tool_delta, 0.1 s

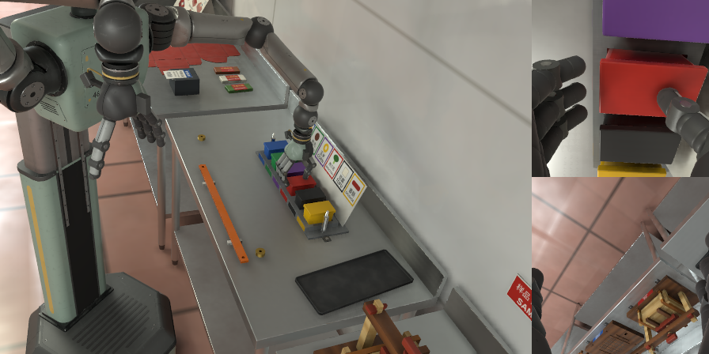R -198 553 813, 0 100 0, 50 0 87, 126, tips 0 -75 145, 23 74 147, 0 74 147, -23 74 147. L 209 1015 1434, 0 100 0, 94 0 35, 58, tips 0 40 145, 23 -36 147, 0 -36 147, -23 -36 147. Base. Camera 1101, 6 58 81, 99 -11 0

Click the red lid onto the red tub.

R502500499500500500500i500500500m500500500r500500500 L499444497500500501491t500496501i500504500m500505500r500505500 B500500500
